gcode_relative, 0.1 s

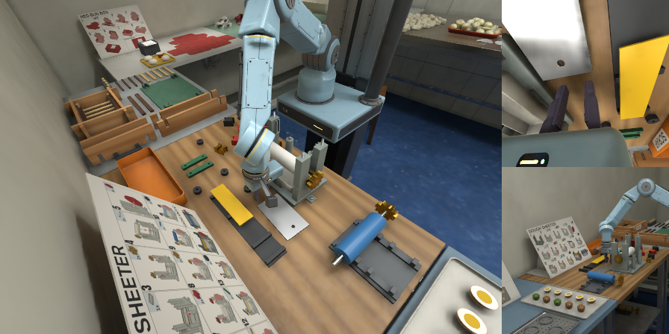R 578 240 28, 0 0 -100, 100 -6 0, 26. Base. Camera 816 564 539, -41 -59 -70, -78 62 -6

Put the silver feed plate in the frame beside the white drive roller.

G91 G1 X0.0 Y0.9 Z-3.9
